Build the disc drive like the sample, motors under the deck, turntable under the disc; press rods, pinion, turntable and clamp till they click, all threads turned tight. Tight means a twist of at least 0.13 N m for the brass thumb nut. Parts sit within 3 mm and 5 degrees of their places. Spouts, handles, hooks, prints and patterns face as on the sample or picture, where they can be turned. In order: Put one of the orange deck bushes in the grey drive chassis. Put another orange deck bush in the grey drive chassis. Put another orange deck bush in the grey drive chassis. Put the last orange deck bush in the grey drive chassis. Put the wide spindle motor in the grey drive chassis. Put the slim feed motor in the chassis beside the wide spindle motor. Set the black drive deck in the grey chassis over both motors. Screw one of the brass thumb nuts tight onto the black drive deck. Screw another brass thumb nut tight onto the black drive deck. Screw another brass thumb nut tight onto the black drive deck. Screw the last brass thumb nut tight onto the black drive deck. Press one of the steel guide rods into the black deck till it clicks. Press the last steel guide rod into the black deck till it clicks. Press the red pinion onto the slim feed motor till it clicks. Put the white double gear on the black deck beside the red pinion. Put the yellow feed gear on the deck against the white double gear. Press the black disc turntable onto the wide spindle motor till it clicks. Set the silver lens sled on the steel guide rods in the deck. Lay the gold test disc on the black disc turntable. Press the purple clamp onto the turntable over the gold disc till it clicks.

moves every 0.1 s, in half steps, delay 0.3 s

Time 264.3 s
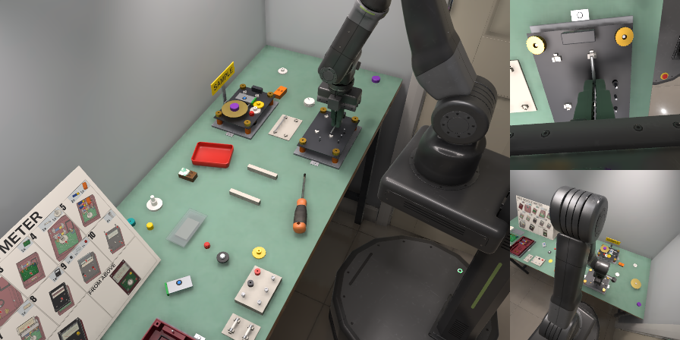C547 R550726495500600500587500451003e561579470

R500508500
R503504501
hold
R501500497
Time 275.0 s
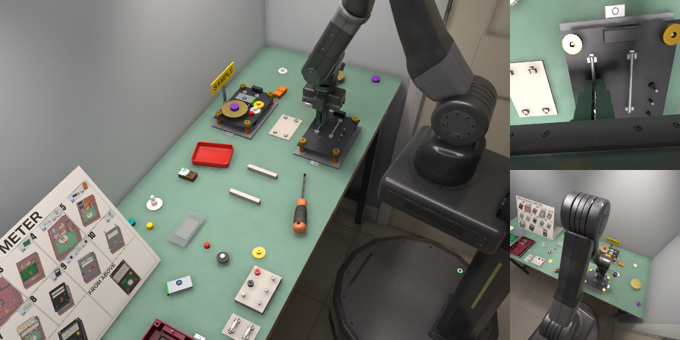C547 R541730501500600500587500452003e555584474

R502498499500500500510
R502498499500500500508
hold
hold
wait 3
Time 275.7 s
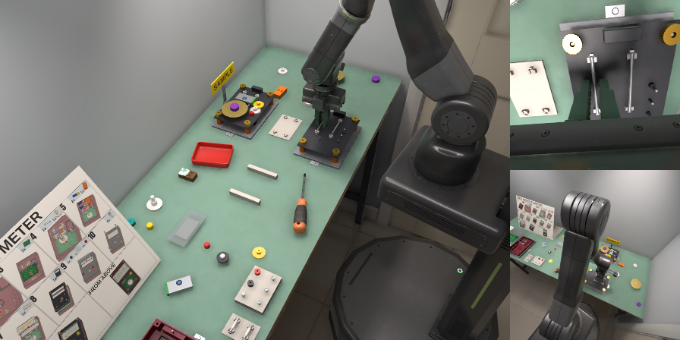C547 R541730501500600500587500452013e555584474

hold
R501484497
R498472496
R495466489
R484468479
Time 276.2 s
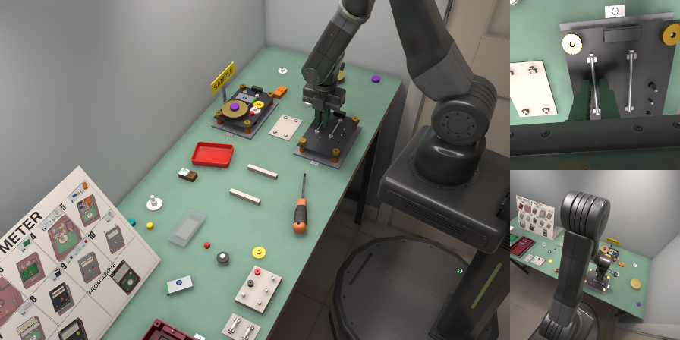C547 R541729501500600500587500451011e556583473

R463476453
R444486429500498500516
R431494415
R426498409
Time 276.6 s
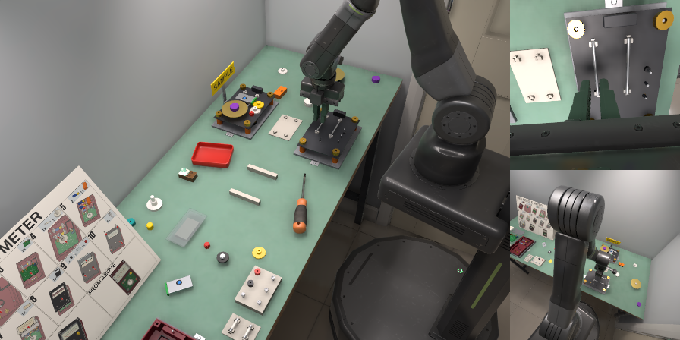C547 R536722495500600500587500451011e559579466

R425498407
R425498407
R425500407498498501500
R425500407
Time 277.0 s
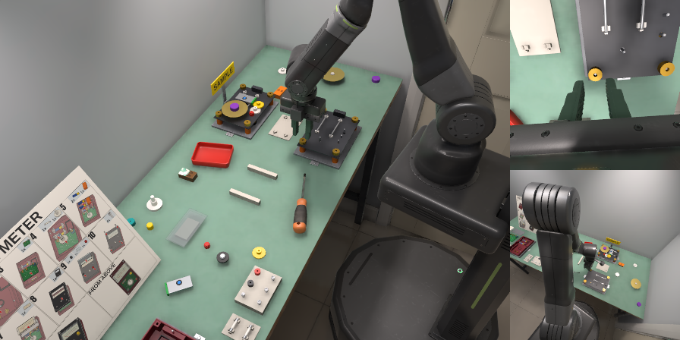C547 R520722476500600501588500452027e554580453

R425500407
R425500407
R425498407
R426498409498498501500
